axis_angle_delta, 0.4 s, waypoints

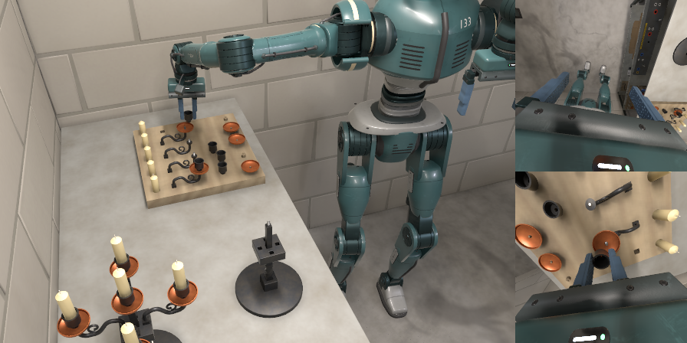R -80 -669 980, 2 -6 -100, 3 -100 6, 27. L 417 -4 1257, 0 0 -100, 0 -100 0, 110. Base. Camera 1214 -563 1780, -77 7 -63, 10 99 -2

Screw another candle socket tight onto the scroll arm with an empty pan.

right position: 0.4 -0.5 -0.3; rotation: 0.08 0.23 -0.97 0.2; gripper: 0.0
left position: 0.0 0.0 0.0
